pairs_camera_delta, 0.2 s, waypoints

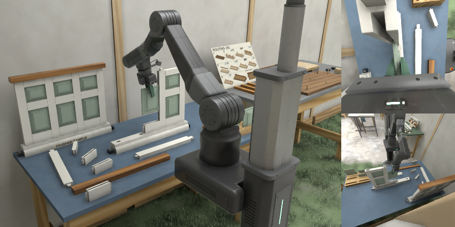R -102 -102 1778, 21 84 50, 63 28 -73, 13. Base. Camera 821, 0 -93 -37

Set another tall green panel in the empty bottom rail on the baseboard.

position x=+1 y=+34 z=+14 rotation rx=+0.1 ry=-0.1 rz=+0.1 grip=-13 | base forward=+0 left=+0 turn_left=+0.0
